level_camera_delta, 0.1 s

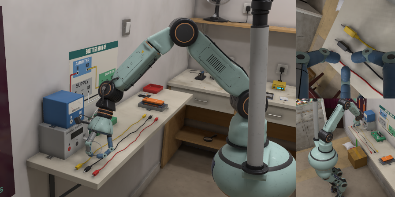R -159 602 1045, -19 87 -46, 34 50 80, 23, tips 0 -19 132, 17 10 133, -17 10 133. Base. Camera 644, 2 33 95, 100 -7 0

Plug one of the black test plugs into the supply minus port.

R498503498500500500499t500500500i500500500m500500500 B500500500
